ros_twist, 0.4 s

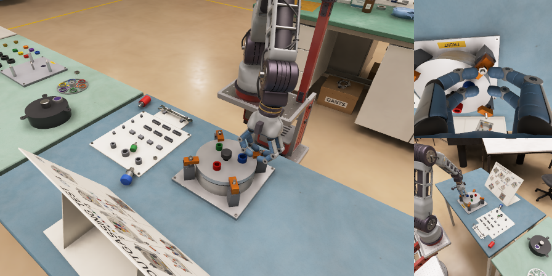R 694 240 88, 13 -1 -99, 3 100 -1, 14, tips 19 -15 130, 18 16 130, -18 15 130, -18 -15 131. Base. Camera 1277 475 665, -62 -45 -64, -60 80 2

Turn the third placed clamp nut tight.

twist: {linear: {x: -0.013, y: 0.034, z: -0.002}, angular: {x: 0.00, y: 0.00, z: 1.85}}
gripper: {position: 0.013}
thumb: {thumb_x: 0.000, thumb_y: -0.007, thumb_z: 0.000}
index: {index_x: 0.000, index_y: 0.004, index_z: 0.001}
middle: {middle_x: 0.000, middle_y: -0.010, middle_z: 0.003}
ring: {ring_x: 0.000, ring_y: 0.013, ring_z: 0.000}
cmd_vel: {linear: {x: 0.000, y: 0.000}, angular: {z: 0.000}}
